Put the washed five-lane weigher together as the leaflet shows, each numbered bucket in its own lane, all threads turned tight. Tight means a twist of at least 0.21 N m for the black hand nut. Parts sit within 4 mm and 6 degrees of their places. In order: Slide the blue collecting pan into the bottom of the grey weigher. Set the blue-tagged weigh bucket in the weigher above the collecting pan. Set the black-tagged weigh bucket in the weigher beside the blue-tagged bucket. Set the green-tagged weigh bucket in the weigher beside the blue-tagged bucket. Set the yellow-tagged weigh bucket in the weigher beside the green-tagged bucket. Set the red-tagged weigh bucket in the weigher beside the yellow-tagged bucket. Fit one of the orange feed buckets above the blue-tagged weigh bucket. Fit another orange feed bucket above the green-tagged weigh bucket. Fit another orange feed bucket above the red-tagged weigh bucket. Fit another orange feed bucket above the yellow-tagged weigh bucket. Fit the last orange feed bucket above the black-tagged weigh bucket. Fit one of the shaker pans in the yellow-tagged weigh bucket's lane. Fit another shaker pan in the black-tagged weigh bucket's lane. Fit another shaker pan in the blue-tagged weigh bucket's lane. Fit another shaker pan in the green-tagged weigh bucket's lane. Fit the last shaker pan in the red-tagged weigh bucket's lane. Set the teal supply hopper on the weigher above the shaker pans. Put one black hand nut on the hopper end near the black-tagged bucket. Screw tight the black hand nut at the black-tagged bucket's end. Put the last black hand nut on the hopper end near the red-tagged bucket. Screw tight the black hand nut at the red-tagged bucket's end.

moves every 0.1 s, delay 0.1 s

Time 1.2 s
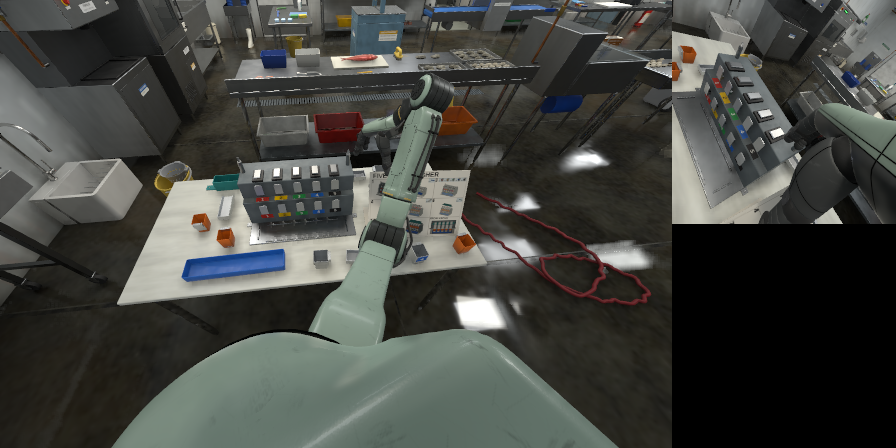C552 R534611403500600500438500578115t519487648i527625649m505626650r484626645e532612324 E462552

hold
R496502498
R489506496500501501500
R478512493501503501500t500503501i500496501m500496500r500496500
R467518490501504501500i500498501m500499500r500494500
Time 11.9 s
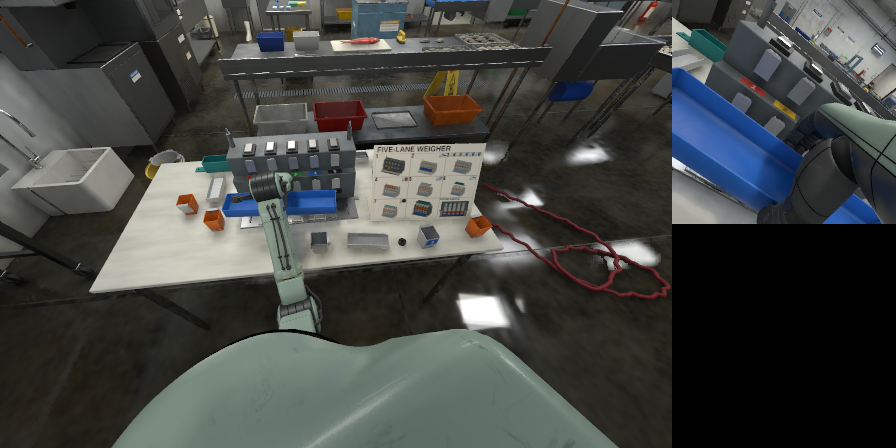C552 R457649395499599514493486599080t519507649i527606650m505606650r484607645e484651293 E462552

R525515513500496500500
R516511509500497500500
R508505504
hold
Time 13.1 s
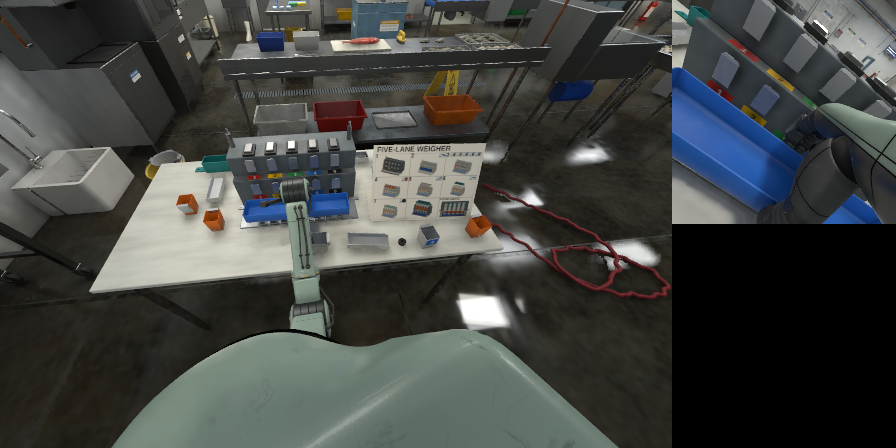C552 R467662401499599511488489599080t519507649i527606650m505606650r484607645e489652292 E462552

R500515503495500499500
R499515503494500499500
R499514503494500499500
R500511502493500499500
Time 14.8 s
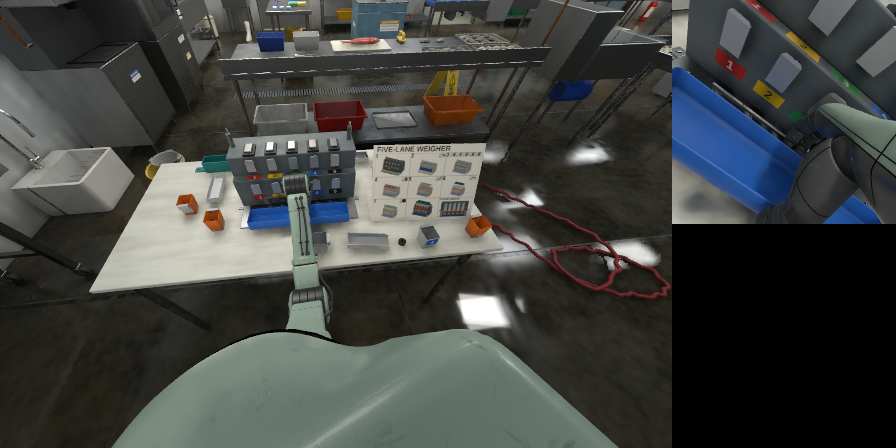C552 R467673402501600492487508599084t520505649i527607650m505607650r484607645e488648299 E462552

Rt500497500i500504500m500504500r500503500
R500500499501500500500i500502500m500505500
R500498498506500501500
R500495497512500502500i500498500
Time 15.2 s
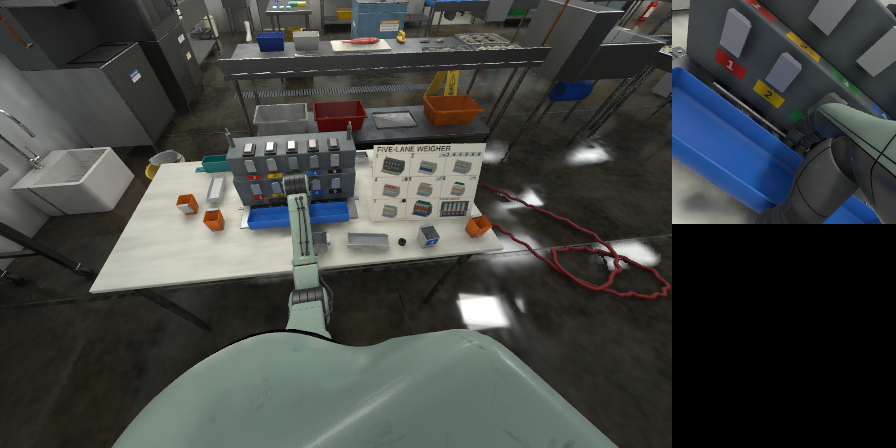C552 R467673401501600493487507599089t519502649i527611650m505610650r484611645e488648298 E462552

R500493495517500502500
R501494493520500502500i500499500m500498500
R501494492520500502500
R500495492520500503500i500501500
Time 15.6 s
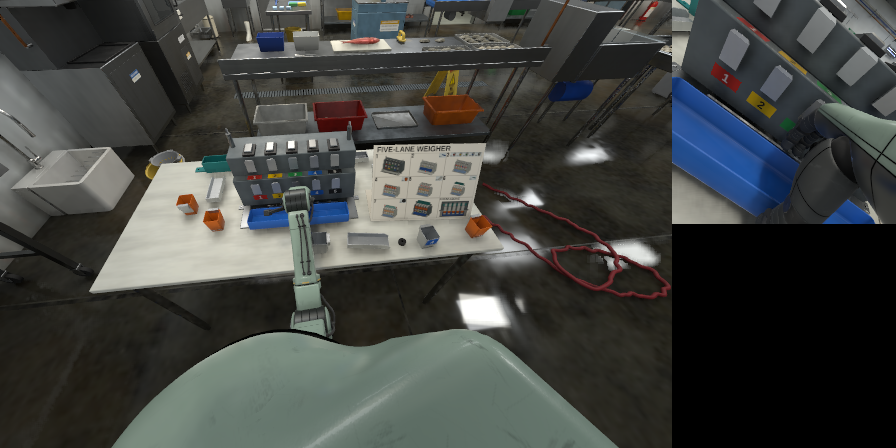C552 R467670401498599516488484598090t519501649i527609650m505612650r484611645e490655285 E462552

R500495492521500503500
R501496491521500503500t500501500
R502497490521500503500
R502497491520501502500
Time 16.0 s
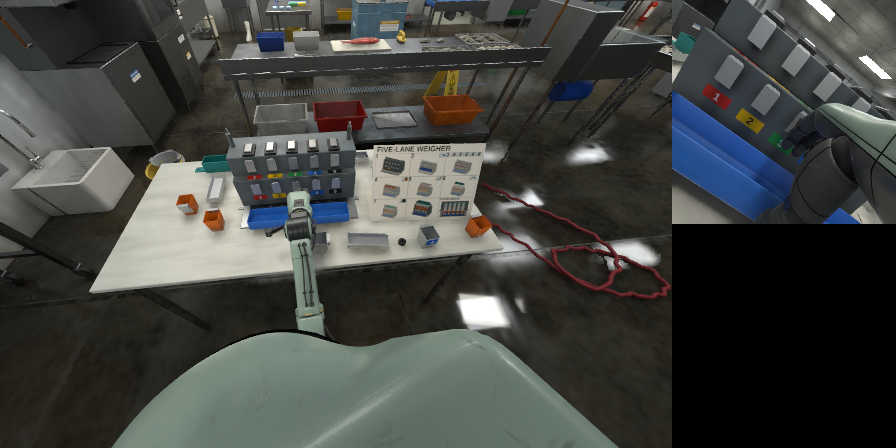C552 R467667398494587549489450586090t519502649i527610650m505611650r484611645e493663263 E462552

R500499497516500502500
R499500503511500502500
R499501507506500501500
R499501509
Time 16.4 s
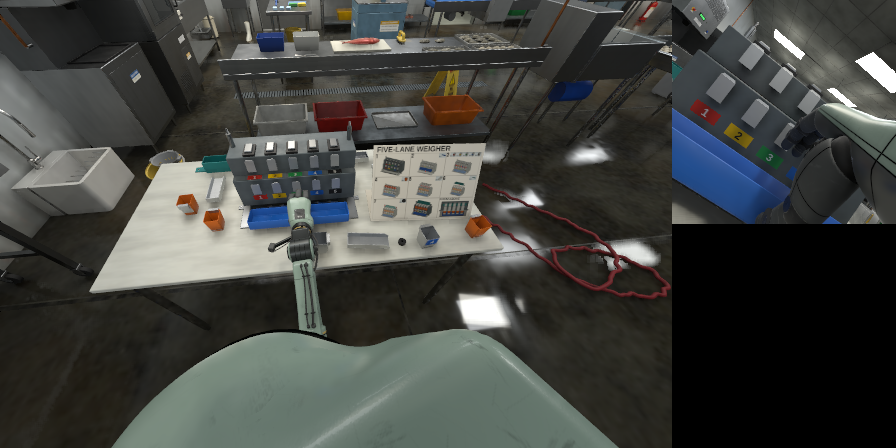C552 R467666398492575565491434575089t519502649i527610650m505611650r484611645e495664257 E462552

R500501510501500500500
R499500509
R499500509501500500500
R499500509
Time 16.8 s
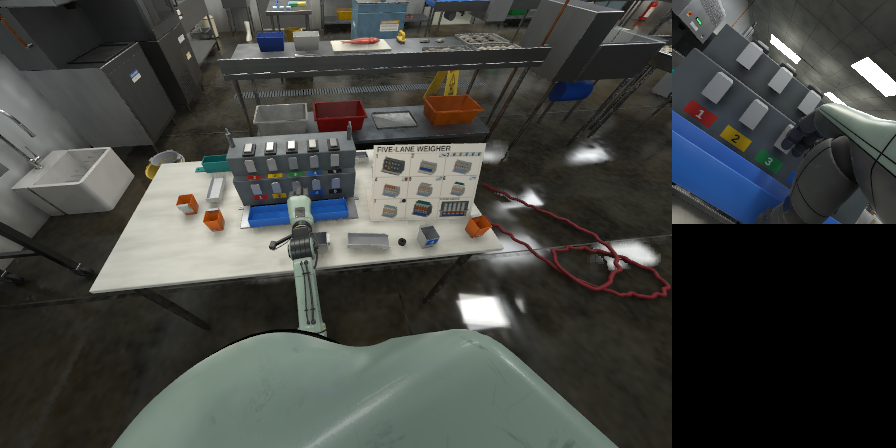C552 R467666402492574567491432573089t519502649i527610650m505611650r484611645e494664259 E462552

R499501508501500500500
R499501508
R499500507
R499500506501500500500
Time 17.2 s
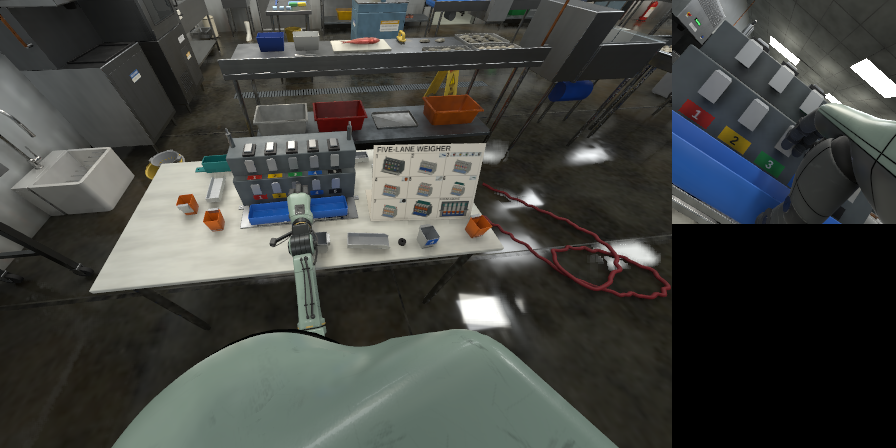C552 R466666406492573568491431572089t519502649i527610650m505611650r484611645e494663262 E462552

R500500504
hold
hold
R500500500
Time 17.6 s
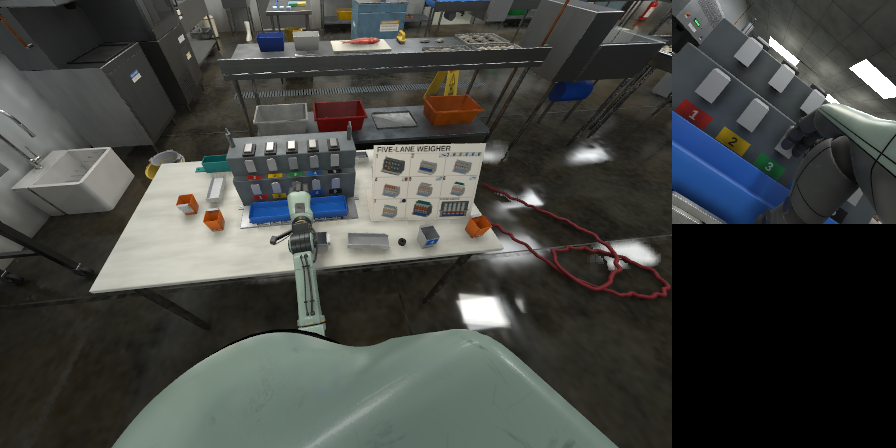C552 R466666407492572569491431572091t520501648i527610650m505611650r484611645e493663264 E462552

R500499499t499503501
R501496494
R502491488500501500500
R508483486498503501500t500501500
R517477487496506501500t500499500
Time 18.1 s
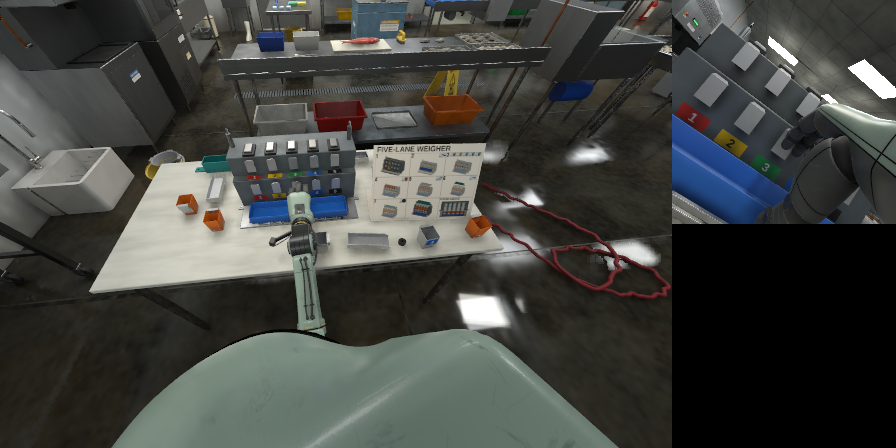C552 R467663404492572569492431572088t519503649i527610650m505610650r484611645e494664262 E462552

R532478488494510501500
R545482489492514503500
R553486489490516504500
R558489488490517504500
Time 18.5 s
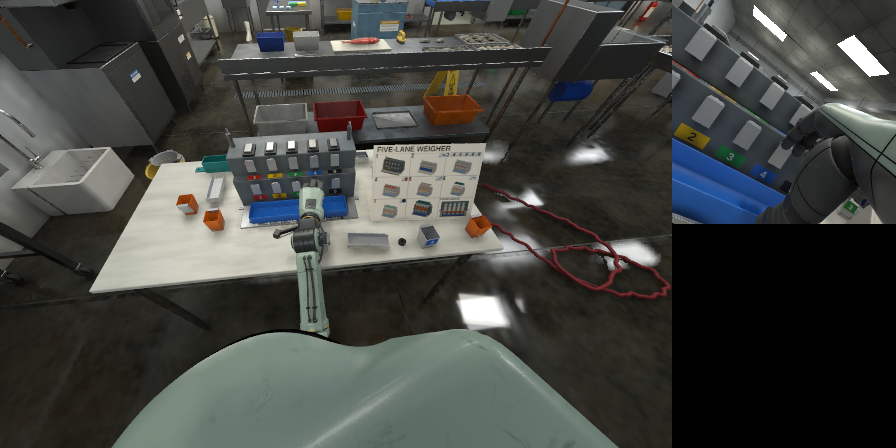C552 R483654398500579562507438578089t519502649i527610650m505611650r484611645e495664261 E462552

R560491488490518504500
R560493489490518505500
R561494489491518506500
R561495488491518506500
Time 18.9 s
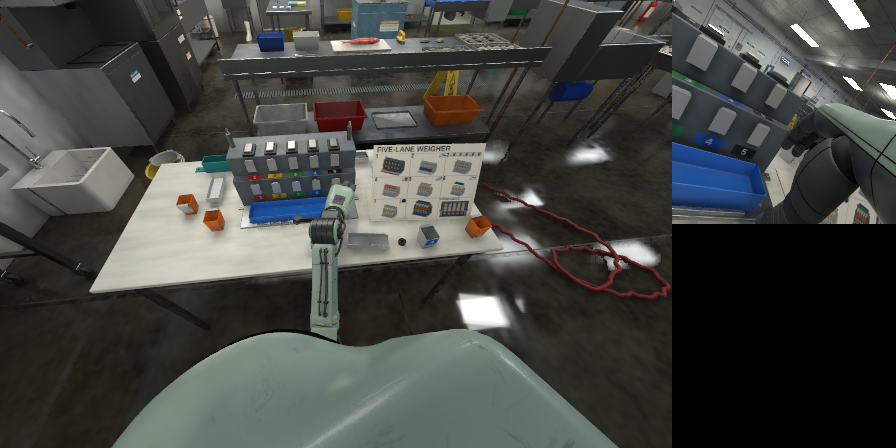C552 R510651392508587548533452581089t519502649i527610650m505610650r484611645e497663265 E462552

R561496488492518507500
R562497488492519508500
R562499488492520508500
R562500488493520508500
